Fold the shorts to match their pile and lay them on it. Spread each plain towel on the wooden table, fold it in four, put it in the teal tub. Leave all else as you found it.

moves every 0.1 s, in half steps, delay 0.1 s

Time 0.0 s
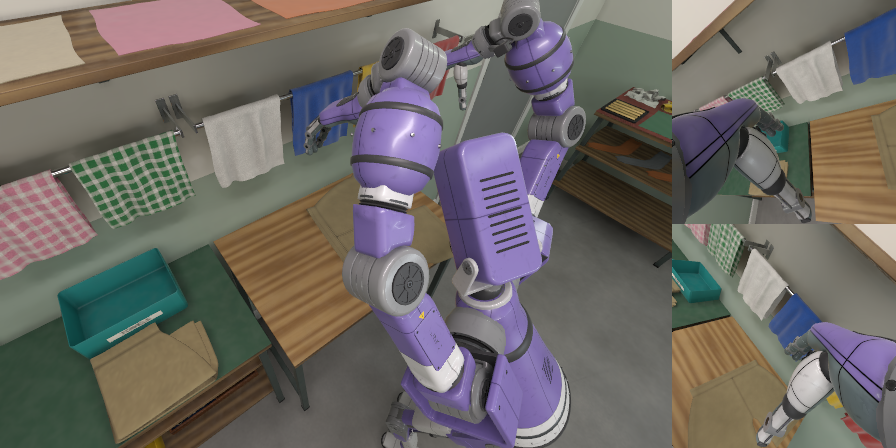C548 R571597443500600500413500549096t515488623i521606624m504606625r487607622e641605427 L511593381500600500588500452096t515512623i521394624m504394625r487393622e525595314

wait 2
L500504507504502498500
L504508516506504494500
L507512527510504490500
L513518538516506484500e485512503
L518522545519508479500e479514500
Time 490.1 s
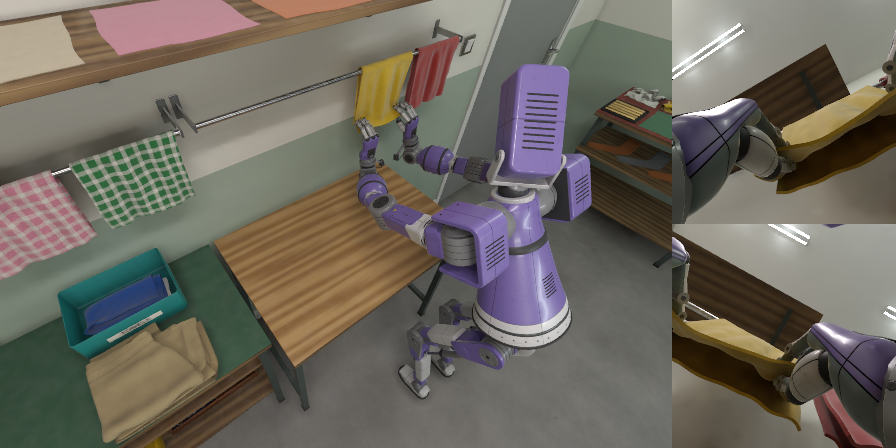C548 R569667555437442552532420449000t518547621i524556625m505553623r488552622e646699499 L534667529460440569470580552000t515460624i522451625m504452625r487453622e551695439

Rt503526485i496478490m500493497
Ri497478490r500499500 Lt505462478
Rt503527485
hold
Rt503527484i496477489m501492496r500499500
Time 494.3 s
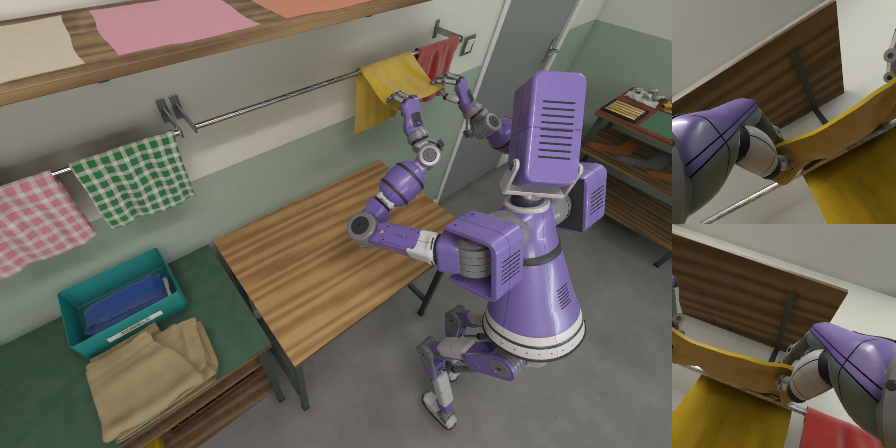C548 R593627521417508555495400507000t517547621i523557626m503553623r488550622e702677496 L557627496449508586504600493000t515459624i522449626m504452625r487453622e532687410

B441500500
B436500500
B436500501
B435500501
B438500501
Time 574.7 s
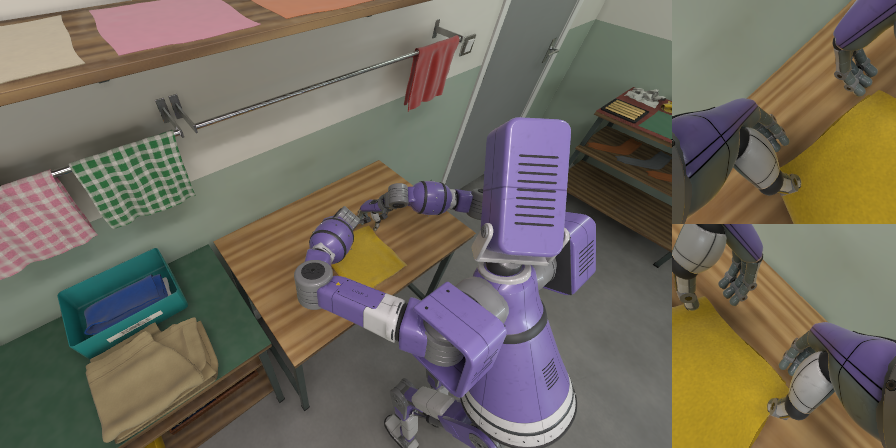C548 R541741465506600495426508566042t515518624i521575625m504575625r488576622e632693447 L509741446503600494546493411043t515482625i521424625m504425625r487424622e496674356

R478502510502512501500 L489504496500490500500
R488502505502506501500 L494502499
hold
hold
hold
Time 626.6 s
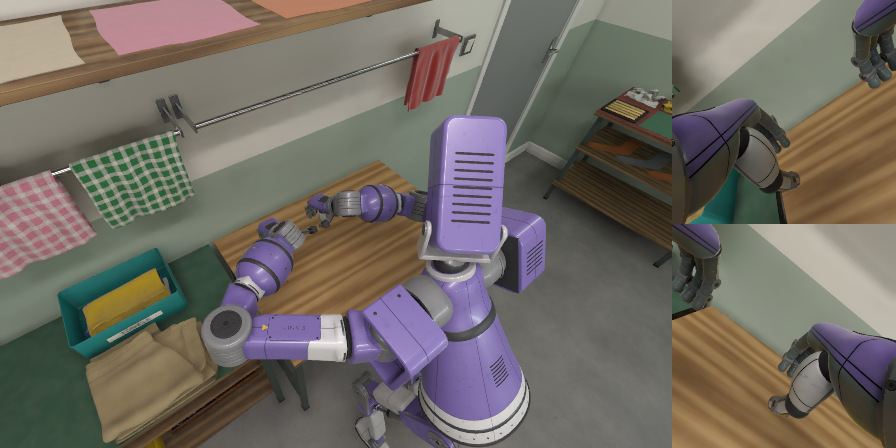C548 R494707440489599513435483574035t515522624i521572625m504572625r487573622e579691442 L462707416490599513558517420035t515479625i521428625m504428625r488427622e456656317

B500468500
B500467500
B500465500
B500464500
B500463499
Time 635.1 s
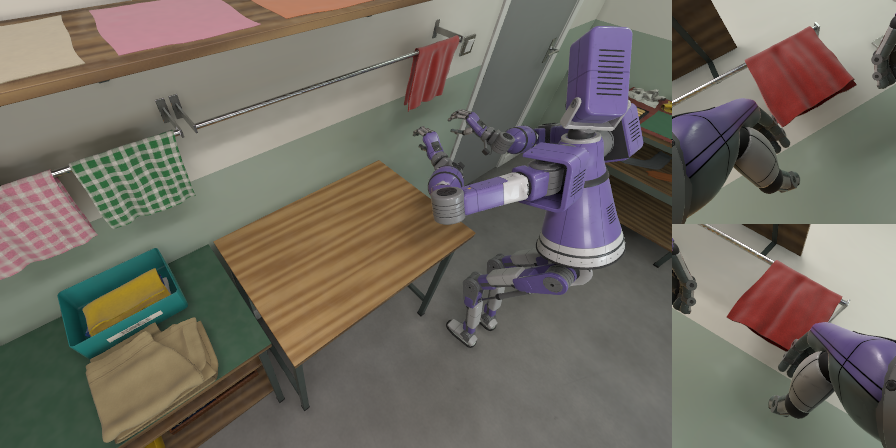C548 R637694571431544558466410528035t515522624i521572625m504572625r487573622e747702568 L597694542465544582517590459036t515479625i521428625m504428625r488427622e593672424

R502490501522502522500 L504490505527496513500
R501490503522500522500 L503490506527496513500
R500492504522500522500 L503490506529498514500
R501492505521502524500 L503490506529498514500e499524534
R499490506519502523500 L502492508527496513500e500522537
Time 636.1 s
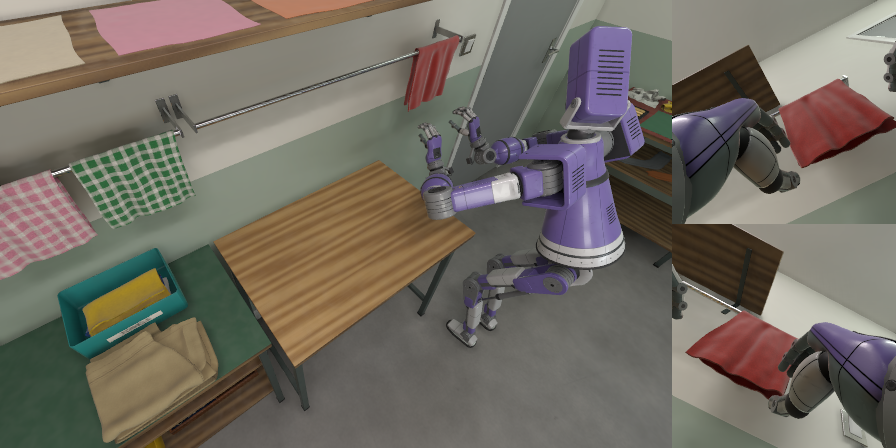C548 R637686574426487566507401488035t515522624i521572625m504572625r487573622e744709564 L599686546455487589492599510036t515479625i521428625m504428625r488427622e594686441

R496490507519500523500 L501490510527496513500
R498490508522502522500 L501490510527496513500
R498490508520502521500 L500490512527496513500
R496490507520502521500e461492500 L500490512529496514500
R496490507518502520500 L501492510525496512500
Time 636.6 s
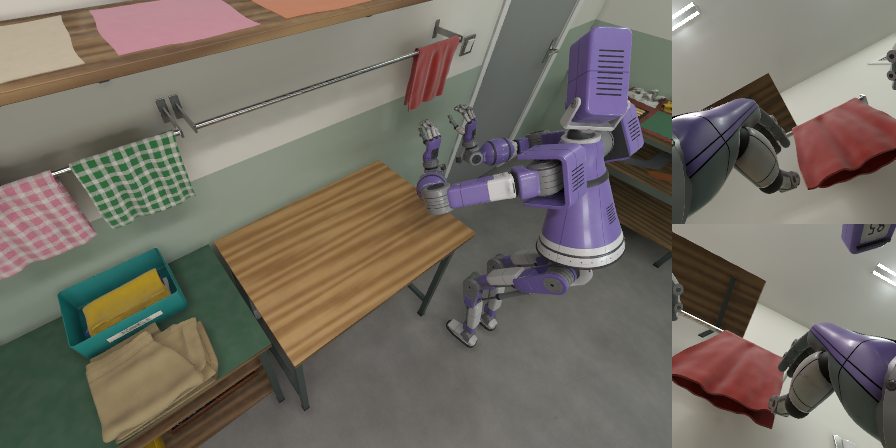C548 R636683575433459561527409469035t515522624i521572625m504572625r487573622e736709563 L599682548456459580479591535036t515479625i521428625m504428625r488427622e597692453

R497492505518502517500 L502492508522498510500
R498494503513500514500 L501492505517498507500
R498496503508500509500 L500494504511498504500
L501498503
L501500503502500501500
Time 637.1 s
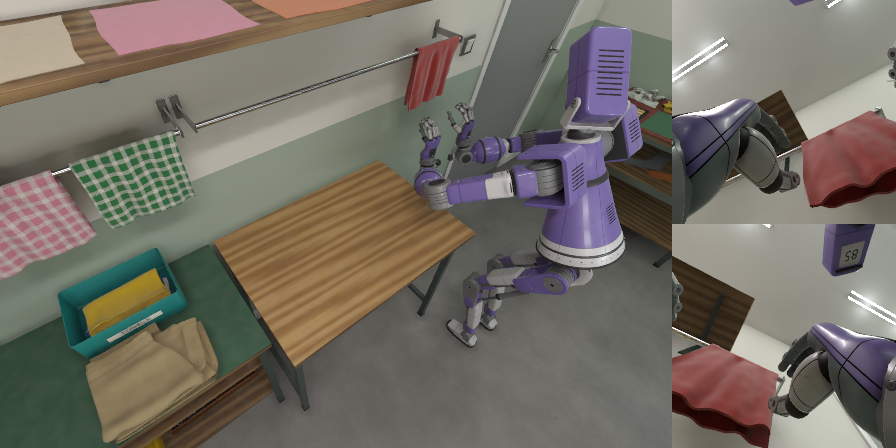C548 R636680576439443555538418458035t515522624i521572625m504572625r487573622e727708562 L599680550458443571471582549036t515479625i521428625m504428625r488427622e600696462

R500500500500500500500 L500500500
R500500500
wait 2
R497498505 L499500506
R493498512504498498500 L496498514502498501500
R489496519506496497500 L496496523
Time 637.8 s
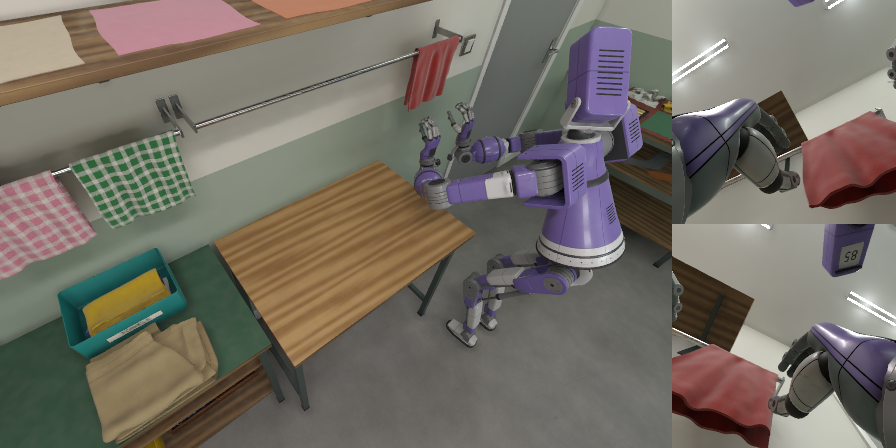C548 R636680577439443555539418458035t515522624i521572625m504572625r487573622e727707562 L599680550459443571471582549036t515479625i521428625m504428625r488427622e601696463

R489496523506496497500 L497496529502498501500e508496530
R487496527506494494500 L496494535502498501500
R485494530507494492500 L494494538502498501500
R484494532508494493500 L492494537502496501500
R482492531508494493500 L493494535
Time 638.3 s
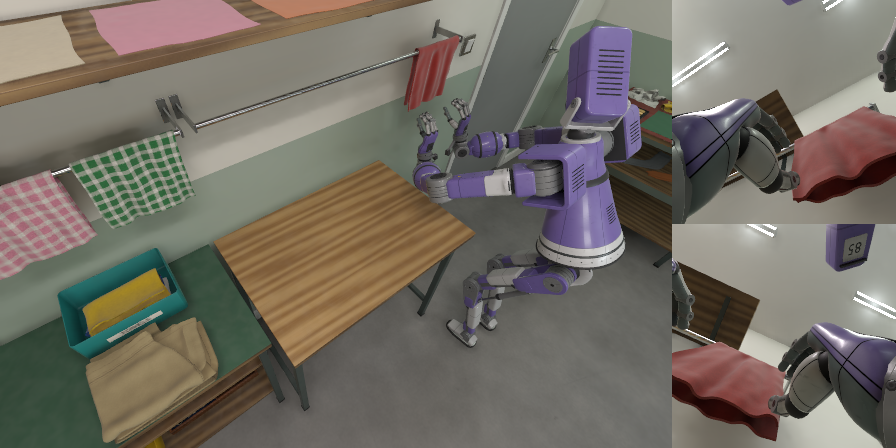C548 R632679583434442549537419454035t515522624i521572625m504572625r487573622e724703564 L598679558458441569469580551036t515479625i521428625m504428625r488427622e604696472

R481492528506494494500 L492492534
R479490527 L488490532500498500500
R479488527501498498500 L487490530
R481488524 L488490525500500500500
R487490518 L492490518
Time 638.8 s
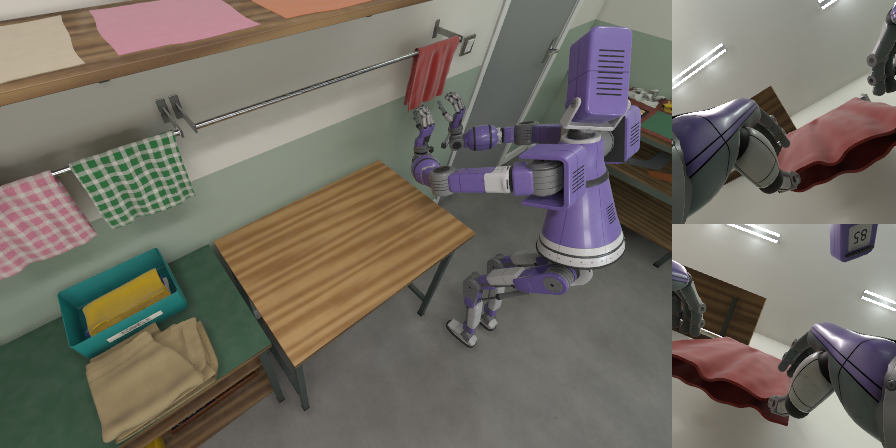C548 R626676591430443543536420452035t515522624i521572625m504572625r487573622e718699565 L595676567457440567467580551036t515479625i521428625m504428625r488427622e608696480

R492494514 L495492513
R496498507
L499500502
R500500500
hold
R500500500
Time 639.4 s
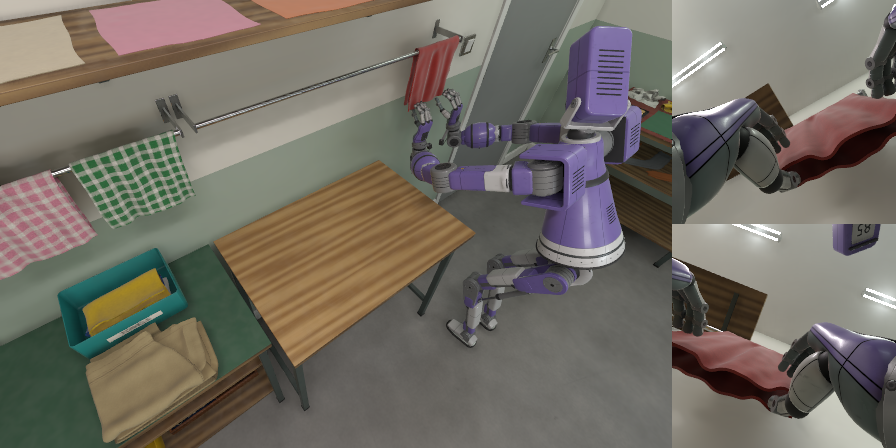C548 R624675594430443543536420452035t515522624i521572625m504572625r487573622e715698565 L594675570457440567468580551036t515479625i521428625m504428625r488427622e609695483

R500496500 L497496501
R499492502 L497492501
R496486502 L498486503
R496484502 L498482503
R496480502 L496478502
R496476502 L494476503
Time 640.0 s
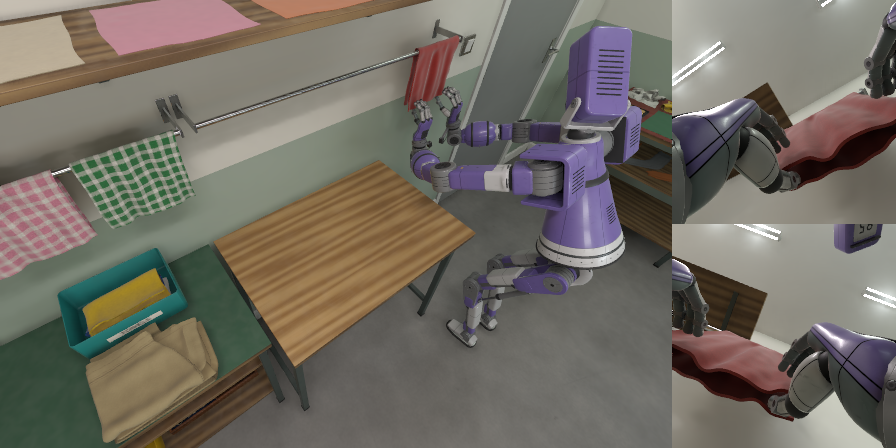C548 R624672594430443543536420452035t515522624i521572625m504572625r487573622e715696565 L593672571457440567468580551036t515479625i521428625m504428625r488427622e609694483

R494474503 L493476505
R494476503 L493476505
R494478503 L494478503
R496482502 L493480500
R497490501500502500500 L490488494
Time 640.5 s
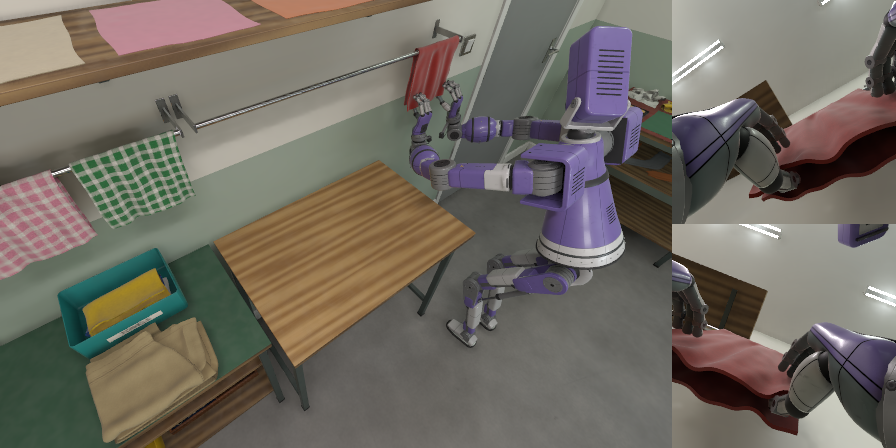C548 R622665595430443543536420452035t515522624i521572625m504572625r487573622e715694567 L591666572457440567468580551036t515479625i521428625m504428625r488427622e607691483

R497494498 L487494490
R498496496 L489498491
R499496497 L492498493
L496498495
hold
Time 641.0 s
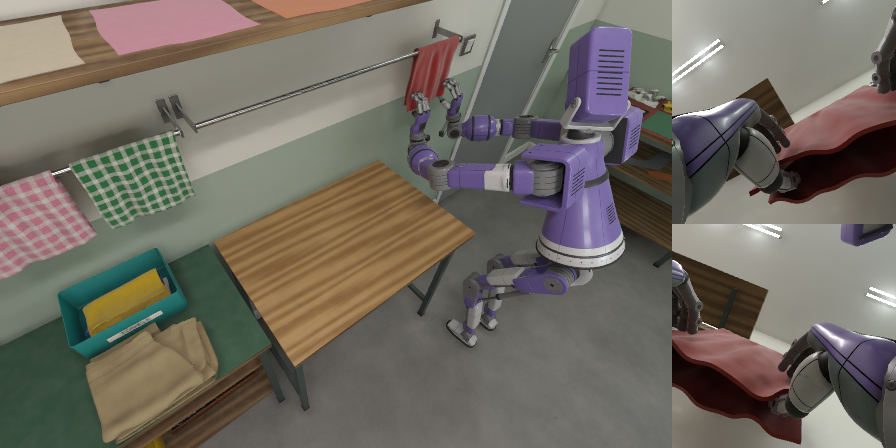C548 R622664595430443544535420452035t515522624i521572625m504572625r487573622e715693567 L589664570457440567468580551036t515479625i521428625m504428625r488427622e605690481

hold
hold
hold
hold
hold
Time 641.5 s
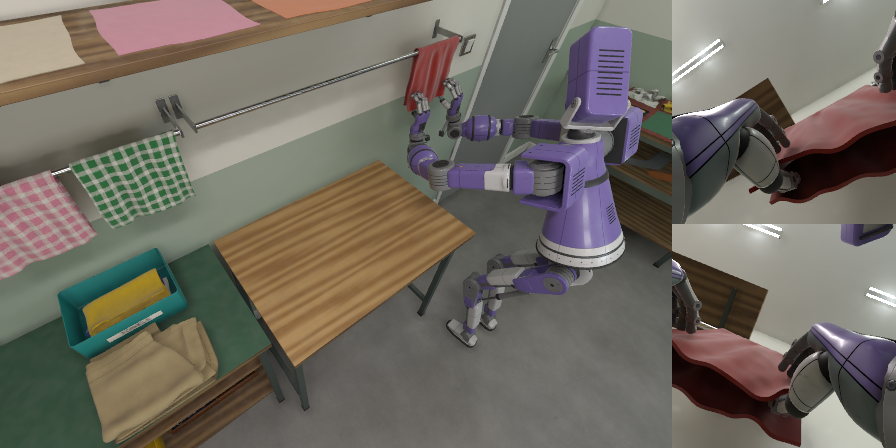C548 R622663595430443544535420451035t515522624i521572625m504572625r487573622e715693567 L589664570457440567468580551036t515479625i521428625m504428625r488427622e605690481

hold
hold
hold
hold
hold
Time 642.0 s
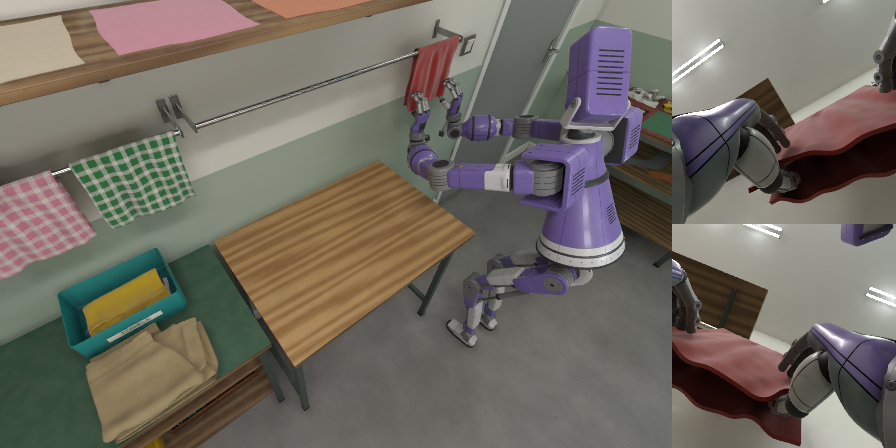C548 R622663595430443544535420451035t515522624i521572625m504572625r487573622e715693567 L589664570457440567468580551036t515479625i521428625m504428625r488427622e605690481

hold
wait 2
R500502500r500499500 L499502502t500498500i500501500m500501500r500501500
R499504502t500504500i500496500m500496500r500495500 L499504502t500495499i500502500r500506500
R499506502 L499504502t501483496i500508498m500504499
R499506502t500504500i500496500m500496500r500495500 L498504499t500496500i500504500m500504500r500503500
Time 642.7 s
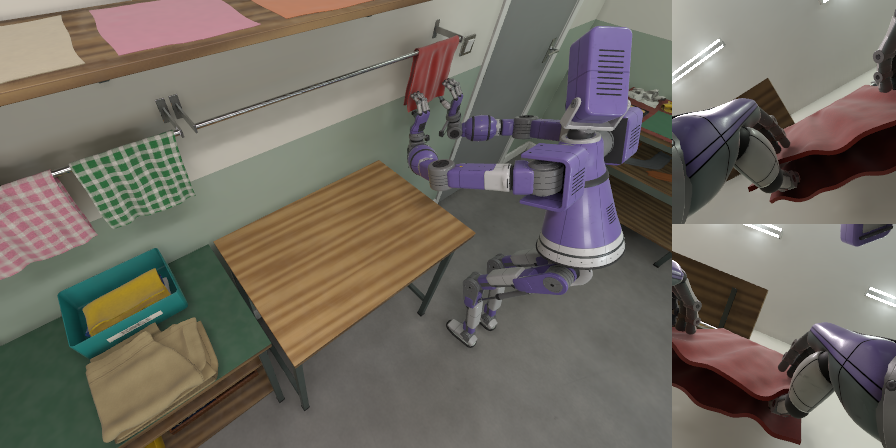C548 R622664595431443544535420451034t515522624i521571625m504571625r488571622e715693567 L589664570457440567468580551033t515477624i521429625m504429625r488429622e605690481

R499506502501498498500t500504500i500496500m500496500r500496500 L500506500t500500501i500503500m500504500r500503500
Ri500496500m500496500r500495500 L499506502t499502502i500501501m500504501r500505500
R500504500t500503500i500496500m500495500 L499504502t500498501i500503501m500504501
R500506500t500504500i500496500m500495500r500495500 L500504500t500496500i500503500m500505500r500505500
R497506501i500496500m500496500 L500504500t500496500i500505500m500505500
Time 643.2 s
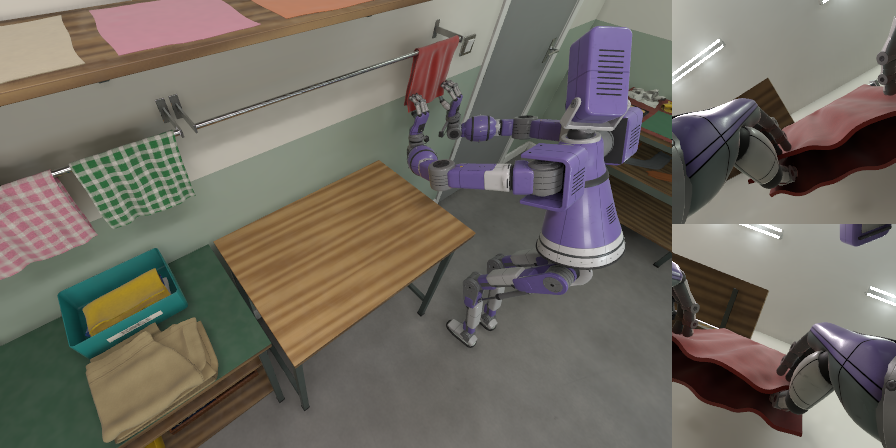C548 R622665595430443543535420451021t515528624i521564625m504564625r488563622e714693567 L588665571457440567468580551020t515470625i521435625m504435626r488437622e606691482

R497504501t500504500i500496500m500495500r500495500 L499504502t501490497i500506498m500503498r500504500
R499504502t500504500i500496500 L499504502498502499500t502476491i499514496m500507497r500504500
R501504503t500504500i500496500m500495500r500495500 L499504502t504466483i499520492m500510496r500504500
R500504500t500504500i500495500m500495500r500495500 L500506500500500500500t504472484
R500504500t500504500i500495500m500495500r500495500 Lt504472484i499518492m500507497r500502500
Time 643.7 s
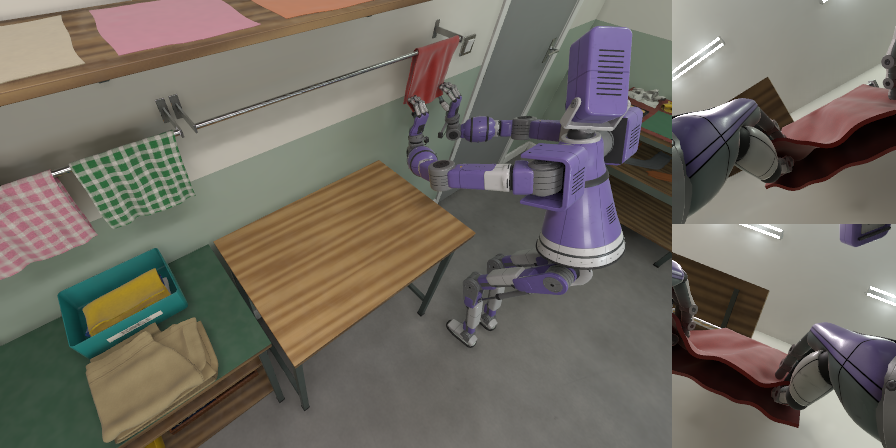C548 R621666596430443543535420451008t515534624i521558625m504557625r487557622e713694566 L588666571457440568468580551000t516457622i521443624m504444623r488443622e606691482

R499504502t500504500i500495500m500495500r500495500 L499502502t504472484i499519492r500502500
Rt500504500i500495500m500495500r500495500 L499500502t504472484m501507497
Rt500505500i500494499m500494499r500495500 Lt504471484i500521491m501508497r500502500
Rt500507499i500493498
Rt500511497i500493498m500495498
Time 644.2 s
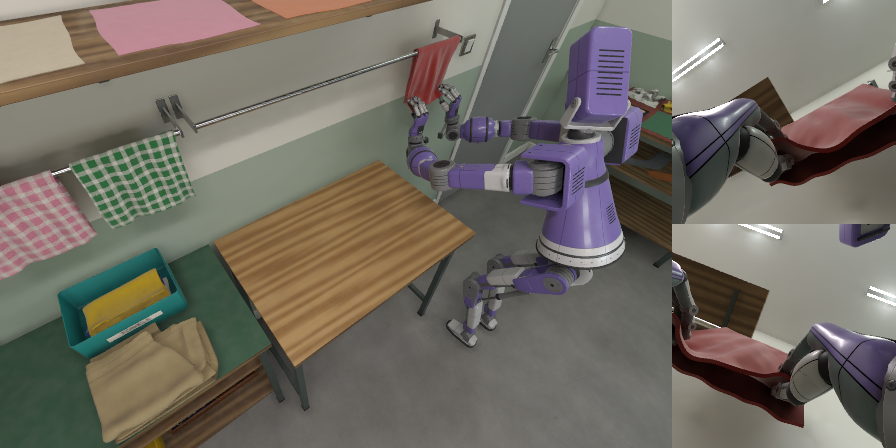C548 R621667596430443543535420451001t515536625i521553626m504551627r487548622e713694566 L588667571457440568468580551000t517456622i522442625m504446623r488446622e607691482

Rt502526490i498484494m501491495 Lt503470483m500507497r500501500
Rt504539480i497477489m501486492 Lr500501500
Rt505542477i498475487m501486492 Lm501508497r500501500
Li495521491r500501500
Li495522491
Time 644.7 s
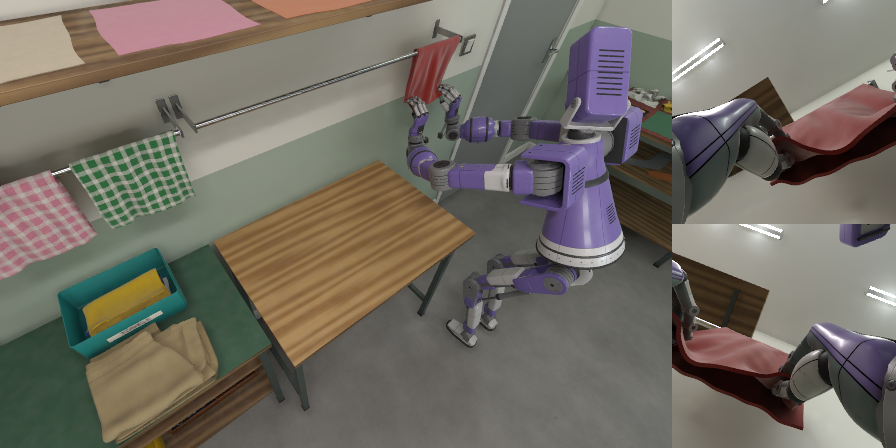C548 R621667596430443543535420451000t516538625i521551626m507551627r487547622e713694566 L588667571457440568468580551000t518455622i524443625m504447623r488448622e607691482

Lt502470483m500508496r500501500
Lr500501500
Lt503468482i495522490m500508496r500502500
hold
hold
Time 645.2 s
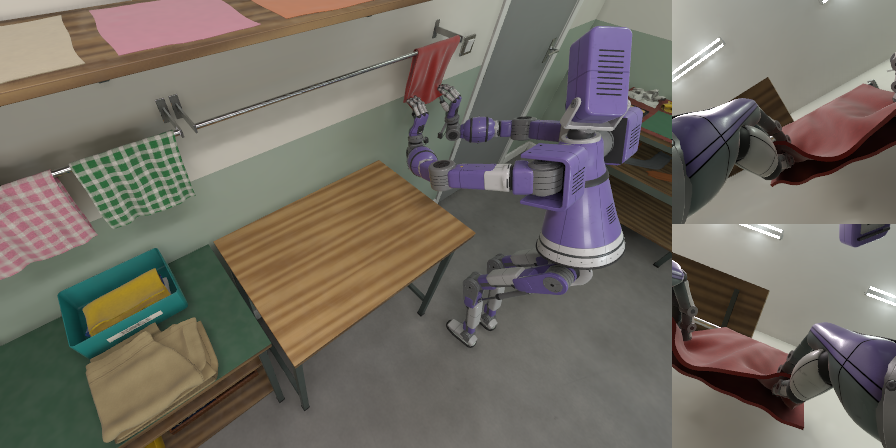C548 R621667596430443543535420451000t516539625i521551626m506551627r487547622e713694566 L588667571457440568468580551000t517456622i524443626m503448624r488450622e606691482

hold
Li496523489
R501498498 L501500498
R507494492497500498500 L505496491497500498500
R512490486493500496500 L509490484493500496500e475486467
R519486479491498492500 L515484474491500492500
R525482473490498490500 L521480468487500490500
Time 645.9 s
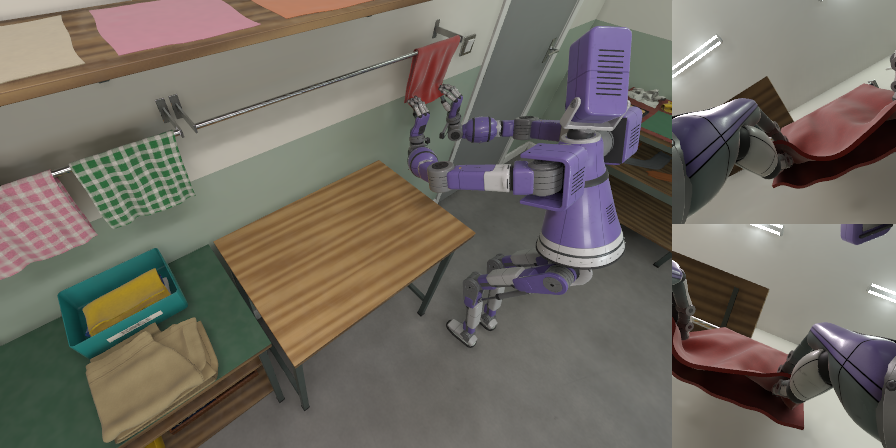C548 R622666594429445544534418454000t516539625i521551626m506551627r487547622e717694568 L589666569456443569469582549000t515455622i521443626m503448624r488450622e604690478

R529478470488500489500 L523478465484500491500
R530474469485500489500 L521474464484500491500
R524470470484498488500 L519470467484500491500
R522466474484498488500 L519468472483500490500
R517464478485498487500e540486511 L517464478483500490500
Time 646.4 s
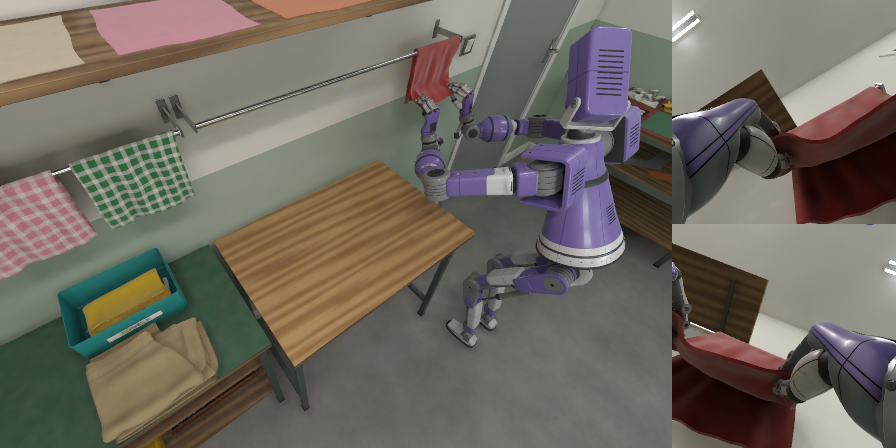C548 R629660587423460550525410465000t516539625i521551626m506551627r487547622e734695572 L594660560451458576477591536000t515455622i521443626m503448624r488450622e596685462

R515460481486496488500e532482512 L514460480484500491500
R515458481485496489500e527484509 L513456482484500491500
R514454483484498488500e524484507 L513454482484502488500
R513452482484498488500e517482507 L512452484484502488500
R513450485484498488500e513478510 L511452485483500490500
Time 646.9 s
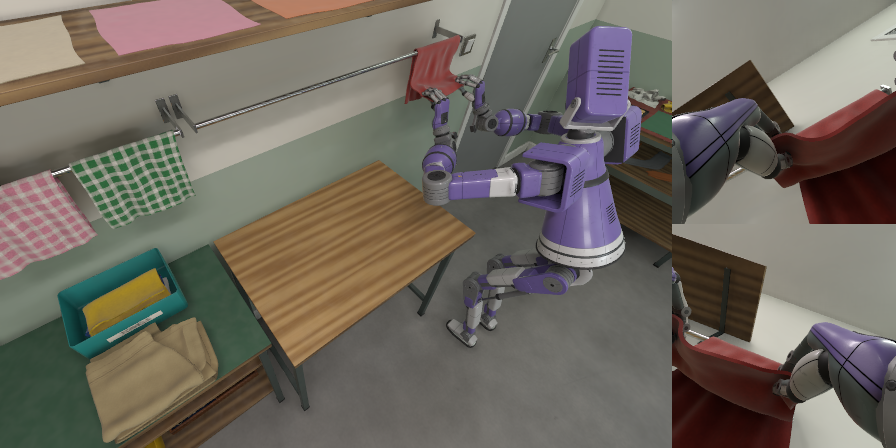C548 R633650581418477553514403480000t516539625i521551626m506551627r487547622e743691575 L598650555448475582487597521000t515455622i521443626m503448624r488450622e592678451

R512450486484498488500e509472512 L511450485483500490500
R512448486484498488500t504539478e507468511 L511446485483500490500
R511448485484498488500e503462511 L509448484483500490500
R511450485484498488500e502456513 L508450486484500488500
R510456487485498489500e500456512 L510456487485500489500
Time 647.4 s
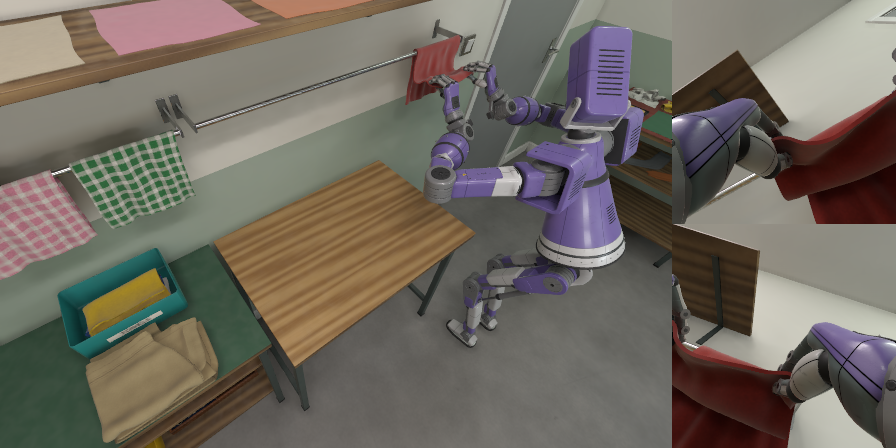C548 R636636577416495553503400496000t516540625i521552626m506551627r487547622e745682578 L601636551447495584497600504000t515455622i521443626m503448624r488450622e590669445

R509464489487498490500e499462509 L509462489486500492500
R508470491491498492500e499468506 L506468490490500494500
R506480494493500496500e500478504 L504480493493500496500
R502490497497500498500 L504490498497500498500
hold
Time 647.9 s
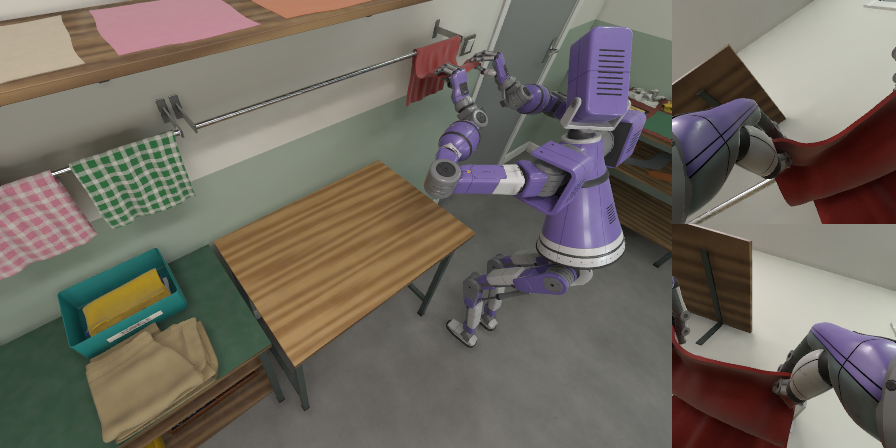C548 R639628574415507552496400506000t516540625i521552626m506551627r487547622e745673580 L603627548447508584504600493000t515455622i521443626m503448624r488450622e589661443

hold
hold
hold
hold
B498500500
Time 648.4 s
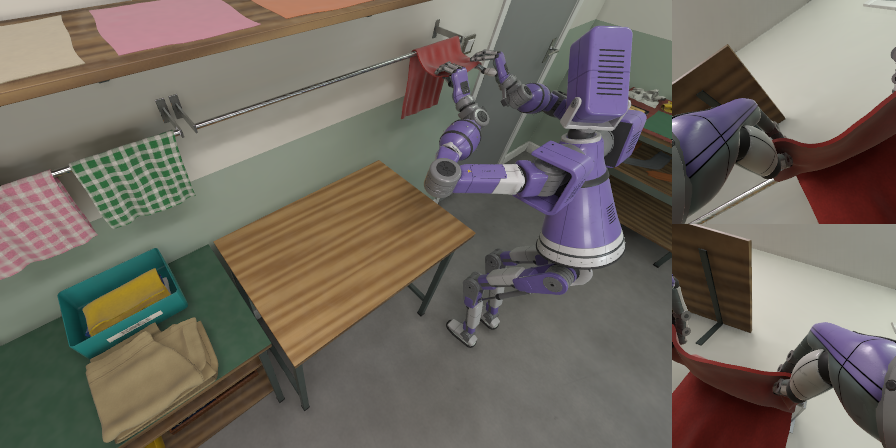C548 R639627574415507552495400506000t516540624i521552626m506551627r487547622e745673580 L603627548447508584504600493000t515455622i521443626m503448624r488450622e589661443

B491500500
L501500498 B481500500
B469500500
L505496491500500500500 B459500499
B450500499
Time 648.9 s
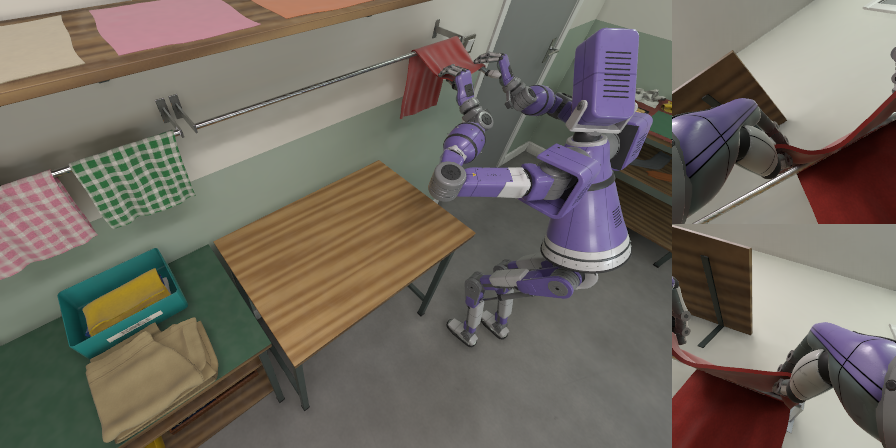C548 R643628569415508552495400507000t516540624i521552626m506551627r487547622e750673574 L607628543447509584505600493000t515455622i521443626m503448624r488450622e594661437

B443500500
B439500500
B435500499
B434500499
B436500500
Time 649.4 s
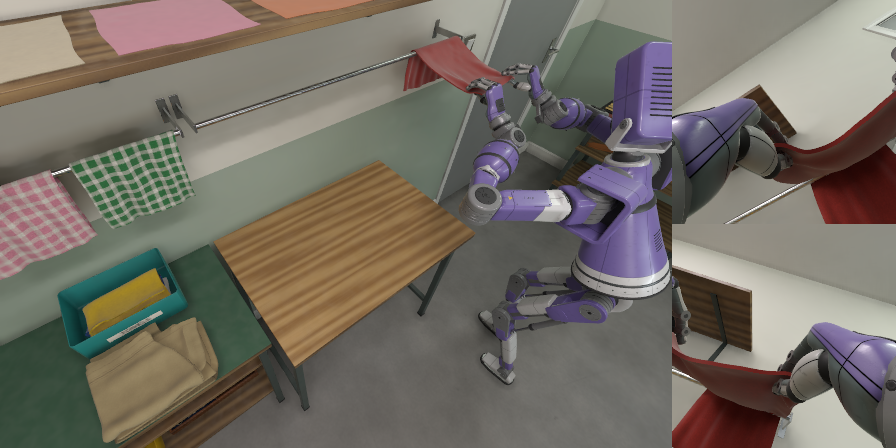C548 R662628544415508552495400507000t516540624i521552626m506551627r487547622e769673549 L626627518447509584505600493000t515455622i521443626m503448624r488450622e613661412

B439500500
B446500499
B452500499
B461500500
B471500500
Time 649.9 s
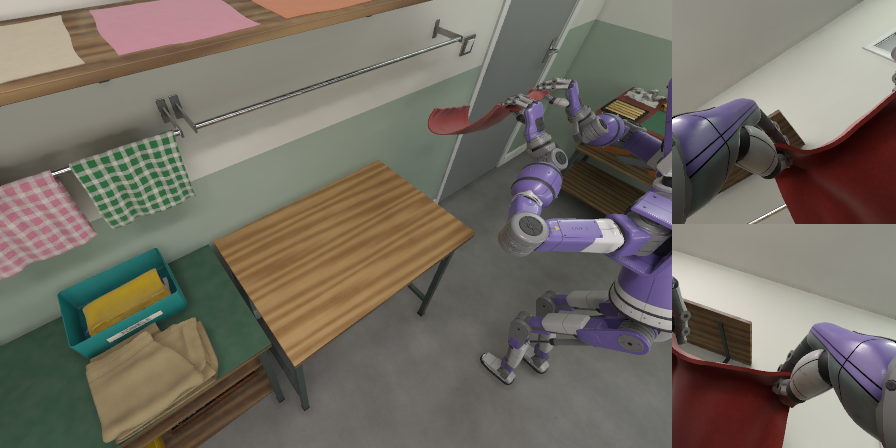C548 R682627517415507552495400506000t516540625i521552626m506551627r487547622e788673523 L646627492447508584504600493000t515455622i521443626m503448624r488450622e632661387

B482500500
hold
hold
L497502505
hold
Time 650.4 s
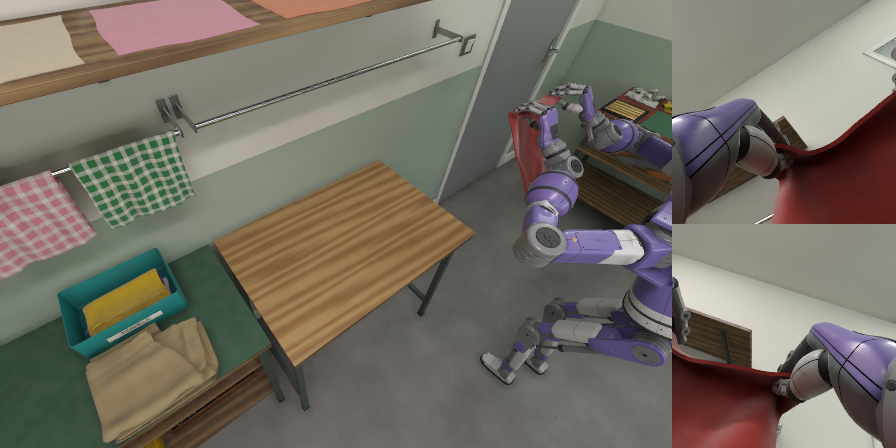C548 R687627511415507552495400506000t516540625i521552626m506551627r487547622e793673516 L652627485447509584504600493000t515455622i521443626m503448624r488450622e637661380

hold
hold
hold
hold
hold
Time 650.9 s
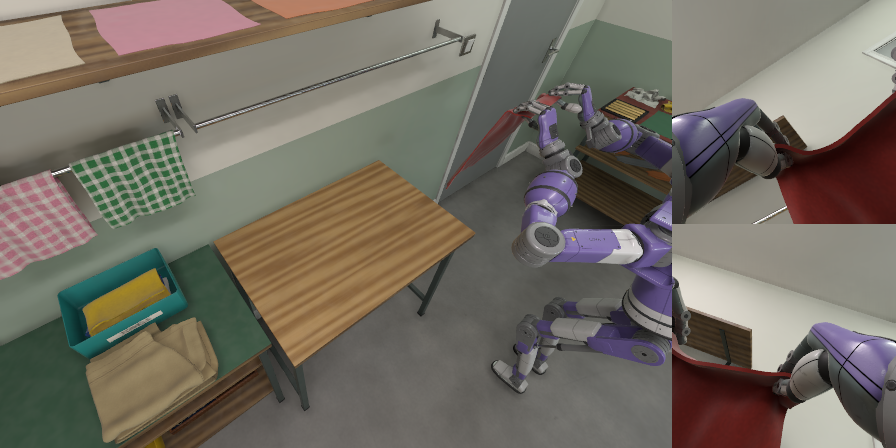C548 R687627511415507552495400506000t516540625i521552626m506551627r487547622e793673516 L651627485447509584504600493000t515455622i521443626m503448624r488450622e637661380

hold
hold
hold
hold
B500502499
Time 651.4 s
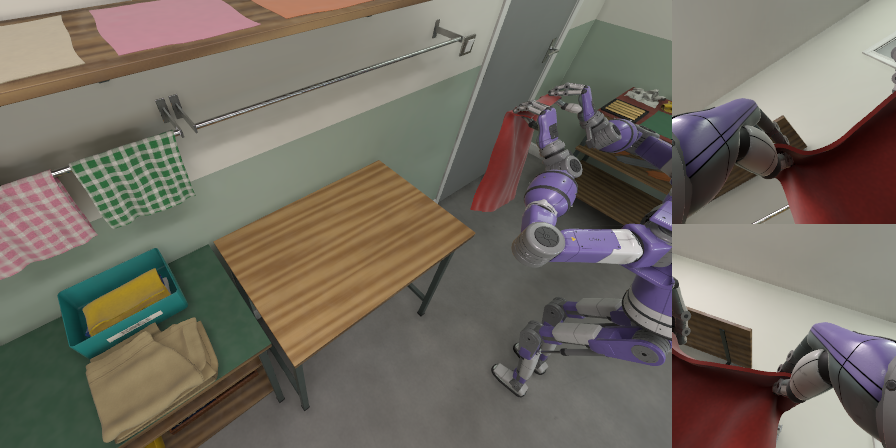C548 R687627511415507552495400507000t516540625i521552626m506551627r487547622e793673516 L651627485447509584505600493000t515455622i521443626m503448624r488450622e637661380

B500503498
B499505498
B499506497
B499508496
B499509496
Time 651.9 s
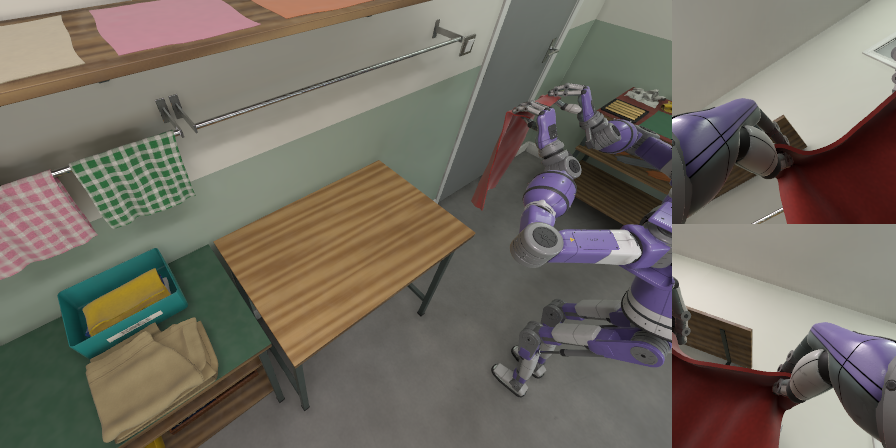C548 R686627510415507553495400507000t516540625i521552626m506551627r487547622e793673515 L651627485448509585504600493000t515455622i521443626m503448624r488450622e636661379

B499511495
B498512494
B498514493
B498515493
B498517492
